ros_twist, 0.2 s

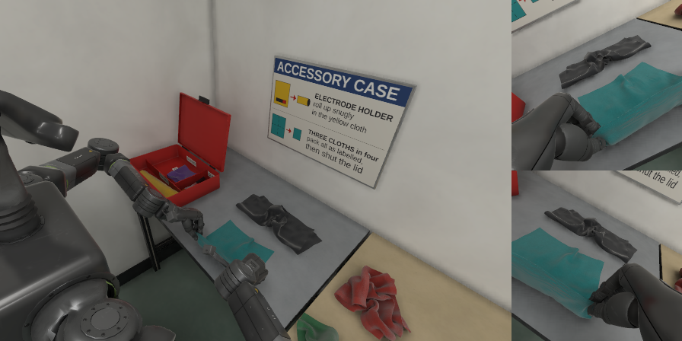R 384 -164 871, 3 28 -96, 100 7 5, 0, tips 16 46 125, 21 55 127, 4 47 126, -13 47 122, -28 49 109. L 382 61 869, 3 -27 -96, -100 6 -5, 0, tips 13 -41 125, 18 -52 126, 4 -49 126, -13 -47 122, -28 -49 109. Base. Camera 46 -470 1559, 64 54 -55, 67 -74 5

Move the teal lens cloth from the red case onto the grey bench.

right_twist: {linear: {x: 0.069, y: 0.009, z: 0.051}, angular: {x: -0.02, y: 0.38, z: -0.01}}
right_gripper: {position: 0.000}
right_thumb: {thumb_x: 0.000, thumb_y: 0.000, thumb_z: 0.000}
right_index: {index_x: 0.000, index_y: 0.000, index_z: 0.000}
right_middle: {middle_x: 0.000, middle_y: 0.000, middle_z: 0.000}
right_ring: {ring_x: 0.000, ring_y: 0.000, ring_z: 0.000}
right_little: {little_x: 0.000, little_y: 0.000, little_z: 0.000}
left_twist: {linear: {x: 0.067, y: 0.010, z: 0.053}, angular: {x: 0.01, y: 0.39, z: 0.00}}
left_gripper: {position: 0.000}
left_thumb: {thumb_x: 0.000, thumb_y: 0.000, thumb_z: 0.000}
left_index: {index_x: 0.000, index_y: 0.000, index_z: 0.000}
left_middle: {middle_x: 0.000, middle_y: 0.000, middle_z: 0.000}
left_ring: {ring_x: 0.000, ring_y: 0.000, ring_z: 0.000}
left_little: {little_x: 0.000, little_y: 0.000, little_z: 0.000}
cmd_vel: {linear: {x: 0.000, y: 0.000}, angular: {z: 0.00}}
